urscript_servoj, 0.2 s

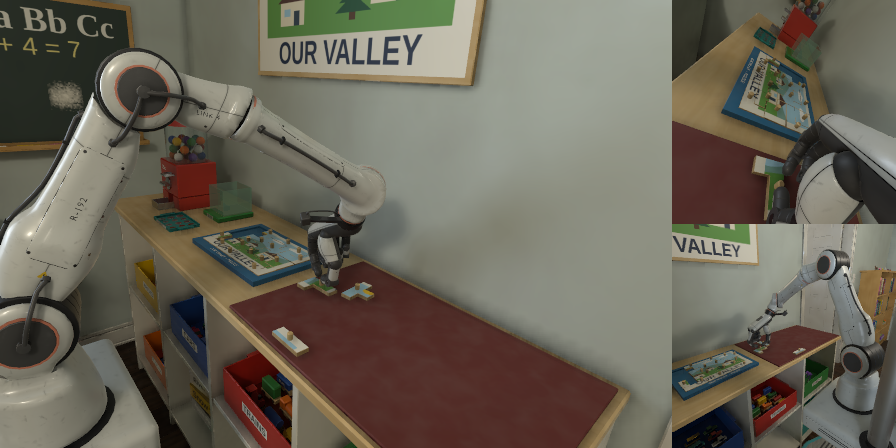R joints 11 22 98 21 74 -125, 616 25 28, 0 -1 -100, 31 95 -1, 8, tips 24 46 154, 25 88 156, 9 61 105, -14 57 94, -30 55 85. Torso joints 355. Base. Camera 50 -639 479, 63 70 -33, 75 -65 5
servoj([0.1987, 0.3839, 1.7033, 0.3691, 1.2929, -2.1803])
rq_move(241)
set_thumb([0.024, 0.046, 0.154])
set_index([0.025, 0.088, 0.156])
set_middle([0.009, 0.061, 0.105])
set_ring([-0.014, 0.057, 0.094])
set_little([-0.030, 0.055, 0.085])
set_torso([0.355])
set_base([0.000, 0.000, 0.0000])

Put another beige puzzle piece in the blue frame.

servoj([0.1979, 0.3945, 1.7172, 0.3866, 1.2676, -2.1903])
rq_move(245)
set_thumb([0.024, 0.049, 0.154])
set_index([0.025, 0.085, 0.156])
set_middle([0.009, 0.062, 0.106])
set_base([0.000, 0.000, 0.0001])
